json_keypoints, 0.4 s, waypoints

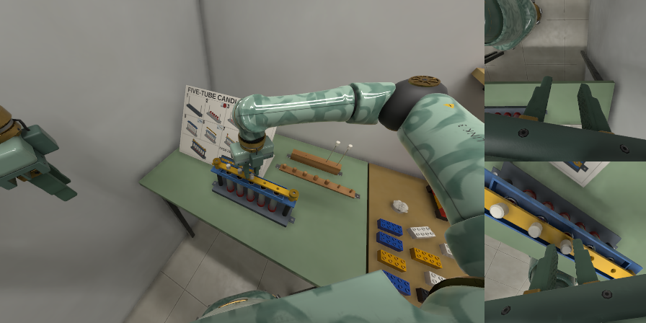R 446 -111 975, -1 -3 -100, 11 -99 3, 21. L 380 283 1118, 0 1 -100, 80 59 0, 35. Base. Camera 141 -16 1379, 66 -14 -74, -21 -98 0
{"right": {"points": [447.2, -107.1, 1095.2, 443.7, -90.7, 974.6, 448.1, -131.8, 975.9]}, "left": {"points": [379.5, 282.2, 1238.0, 401.7, 299.3, 1118.2, 357.5, 266.7, 1117.9]}, "base": [0.0, 0.0, 0.000]}

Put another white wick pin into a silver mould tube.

{"right": {"points": [462.6, -170.2, 1121.5, 458.9, -150.4, 1000.8, 464.1, -198.5, 1002.4]}, "left": {"points": [379.3, 282.1, 1238.1, 401.5, 299.2, 1118.2, 357.3, 266.6, 1118.0]}}
